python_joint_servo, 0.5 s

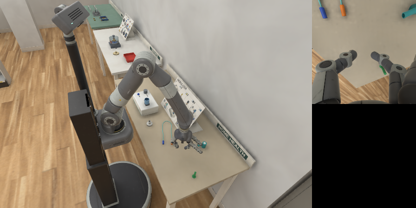R joints 21 24 -6 125 -3 33 -8, 454 -197 124, 4 -2 -100, 85 -53 4, 34, tips 0 -30 176, 30 125 157, 0 28 178, -30 125 157. Torso joints 847. Base. Camera 0 -812 1169, 29 69 -67, 93 -36 3
arm.servo_j([0.369, 0.426, -0.108, 2.186, -0.045, 0.570, -0.146])
arm.gripper.move(0.034)
arm.move_thumb(0.000, -0.030, 0.176)
arm.move_index(0.030, 0.125, 0.157)
arm.move_middle(0.000, 0.028, 0.178)
arm.move_ring(-0.030, 0.125, 0.157)
torso.move(0.847)
base.move(0.000, 0.000, 0.000)

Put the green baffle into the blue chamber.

arm.servo_j([0.582, 0.585, -0.101, 1.946, -0.056, 0.655, -0.382])
arm.move_index(0.030, 0.124, 0.157)
arm.move_middle(0.000, 0.028, 0.179)
arm.move_ring(-0.030, 0.124, 0.157)
